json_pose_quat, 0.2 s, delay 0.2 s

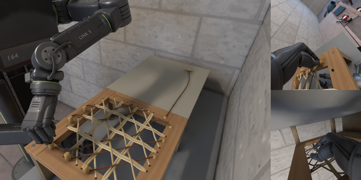R 486 -141 842, 71 -52 48, 69 65 -32, 7, tips 12 25 104, 13 53 105, 5 36 62, -8 34 55, -18 33 50. L 420 -185 921, 18 3 -98, -29 96 -3, 0, tips 10 -35 104, 14 -43 105, 5 -36 58, -8 -35 52, -18 -34 46. Base. Camera 731 -315 1261, -39 73 -56, 87 49 3
{"right": {"position": [0.486, -0.141, 0.842], "rotation": [0.754, 0.065, 0.508, -0.412], "gripper": 0.007, "thumb": [0.012, 0.025, 0.104], "index": [0.013, 0.053, 0.105], "middle": [0.005, 0.036, 0.062], "ring": [-0.008, 0.034, 0.055], "little": [-0.018, 0.033, 0.050]}, "left": {"position": [0.420, -0.185, 0.921], "rotation": [0.093, -0.147, 0.985, 0.001], "gripper": 0.000, "thumb": [0.010, -0.035, 0.104], "index": [0.014, -0.043, 0.105], "middle": [0.005, -0.036, 0.058], "ring": [-0.008, -0.035, 0.052], "little": [-0.018, -0.034, 0.046]}, "base": [0.000, 0.000, 0.000]}

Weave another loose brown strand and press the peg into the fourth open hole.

{"right": {"position": [0.507, -0.089, 0.840], "rotation": [0.789, -0.011, 0.487, -0.375], "thumb": [0.013, 0.026, 0.104]}, "left": {"position": [0.424, -0.169, 0.952], "rotation": [0.091, -0.160, 0.983, 0.003], "thumb": [0.012, -0.034, 0.103], "index": [0.014, -0.043, 0.104], "middle": [0.005, -0.036, 0.059], "ring": [-0.009, -0.035, 0.052], "little": [-0.017, -0.034, 0.046]}}
